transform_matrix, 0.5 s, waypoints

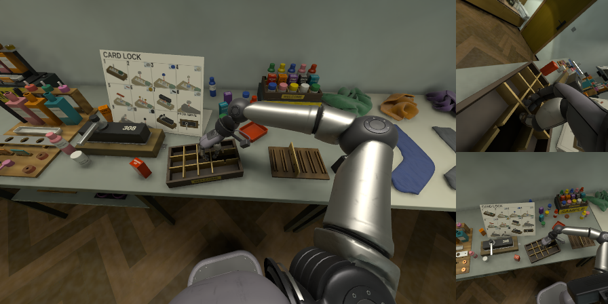R 463 -29 43, -2 3 -100, 0 100 3, 13, tips 13 26 104, 20 52 105, 5 52 105, -8 34 55. Base. Head -13 52. Camera 125 -18 492, 60 -13 -78, -22 -98 0
matrix: -1.000 0.002 -0.018 0.463 0.001 0.999 0.032 -0.029 0.018 0.032 -0.999 0.043; gripper: 0.013; thumb: 0.013 0.026 0.104; index: 0.020 0.052 0.105; middle: 0.005 0.052 0.105; ring: -0.008 0.034 0.055
base: 0.000 0.000 0.000
head: -0.220 0.901

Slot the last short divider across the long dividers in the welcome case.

matrix: -1.000 0.002 -0.017 0.445 0.002 0.999 0.032 -0.117 0.017 0.032 -0.999 0.095; index: 0.019 0.053 0.105; ring: -0.008 0.033 0.055
